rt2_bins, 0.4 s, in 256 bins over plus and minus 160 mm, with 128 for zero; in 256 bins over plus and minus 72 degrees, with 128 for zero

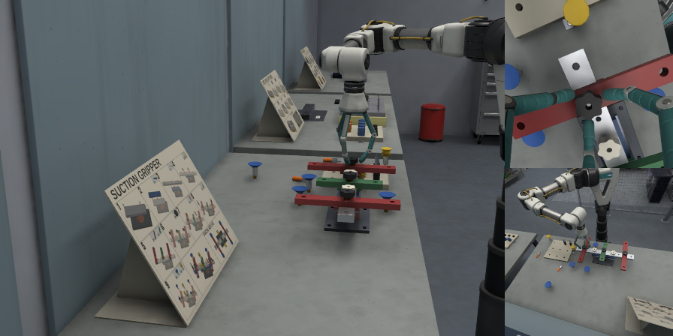R 400 -264 138, -1 -1 -100, -21 98 0, 41, tips 0 -27 199, 23 13 199, -24 13 199. Base. Camera 1136 1337 603, -25 -93 -27, -97 26 0

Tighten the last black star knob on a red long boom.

0 128 128 128 128 128 212 191 128 128 128 128 128 128 128 128 128 128 128 128
